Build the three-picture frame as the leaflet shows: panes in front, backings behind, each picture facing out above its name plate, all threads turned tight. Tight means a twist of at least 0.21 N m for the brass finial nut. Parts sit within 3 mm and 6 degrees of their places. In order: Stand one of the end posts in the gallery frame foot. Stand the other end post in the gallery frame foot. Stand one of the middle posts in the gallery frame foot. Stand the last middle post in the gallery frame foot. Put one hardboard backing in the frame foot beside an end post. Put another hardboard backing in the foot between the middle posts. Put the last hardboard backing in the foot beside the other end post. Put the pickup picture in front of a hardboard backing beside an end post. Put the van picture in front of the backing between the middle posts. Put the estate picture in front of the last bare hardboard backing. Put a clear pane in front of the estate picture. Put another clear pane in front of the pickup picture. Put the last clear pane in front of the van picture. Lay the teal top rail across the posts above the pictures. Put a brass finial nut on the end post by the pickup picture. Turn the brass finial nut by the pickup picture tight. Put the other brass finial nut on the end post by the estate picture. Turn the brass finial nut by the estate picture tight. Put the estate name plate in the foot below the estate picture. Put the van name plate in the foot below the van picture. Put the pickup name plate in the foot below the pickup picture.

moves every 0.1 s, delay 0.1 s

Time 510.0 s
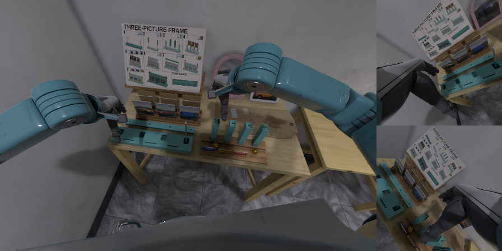C554 R525589339500600500485500599096t515488623i521606624m504606625e598562301 L445596323500600500515500401096t515512623i521394624m504394625e386567266 E492554

hold
B500500496
B499499487
B498498475
B496497463
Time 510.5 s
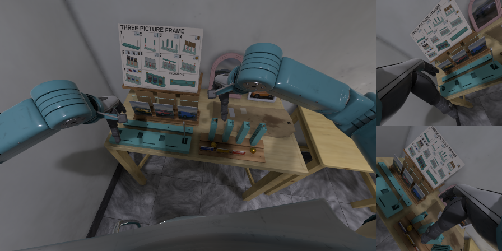C554 R525589339500600500485500599096t515488623i521606624m504606625e597562302 L445596323500600500515500401096t515512623i521394624m504394625e385567265 E492554

B495496451
B495496442
B494496435
B494495429
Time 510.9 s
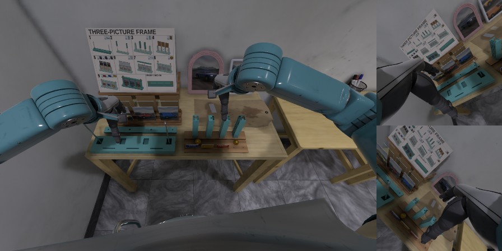C554 R525589339500600500485500599096t515488623i521606624m504606625e596562304 L445596323500600500515500401096t515512623i521394624m504394625e384567263 E492554

B493495425
B493495424
B493495426
B494495429
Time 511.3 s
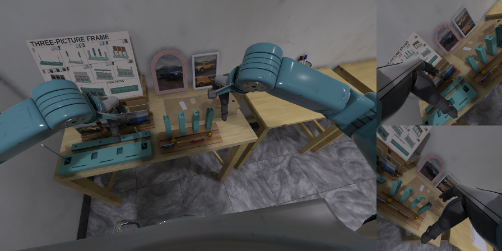C554 R525589339500600500485500599096t515488623i521606624m504606625e595562304 L445596323500600500515500401096t515512623i521394624m504394625e384567263 E492554

B494495434
B495496442
B496496451
B497497462
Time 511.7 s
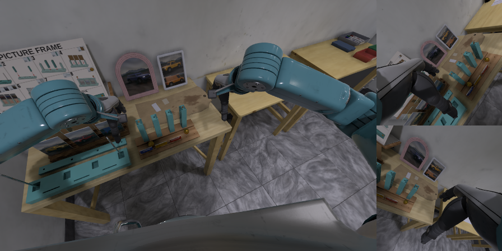C554 R525589339500600500485500599096t515488623i521606624m504606625e596563303 L445596323500600500515500401096t515512623i521394624m504394625e384567264 E492554

B497498473
B498499486
hold
hold
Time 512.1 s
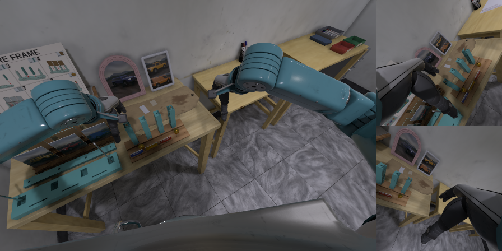C554 R525589339500600500485500599096t515488623i521606624m504606625e598563301 L445596323500600500515500401096t515512623i521394624m504394625e385567266 E492554

hold
hold
hold
hold
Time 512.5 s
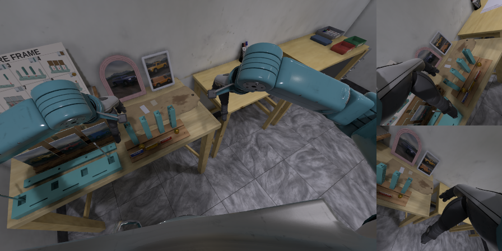C554 R525589339500600500485500599096t515488623i521606624m504606625e598562301 L445596323500600500515500401096t515512623i521394624m504394625e386567266 E492554

L501501502500499500500
L505504507499497499500e504495509
L510508514497494498500e507488517
L512511520497490497500e510481523
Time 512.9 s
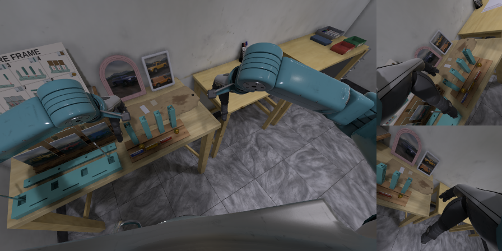C554 R525589339500600500485500599096t515488623i521606624m504606625e598562301 L446597325501600499518499402096t515512623i521394624m504394625e386567267 E492554

L510512525498487498500e513477526
L506511527499485500500e515473527
L500508528501485502500e515471525
L495505526503486503500e512472520
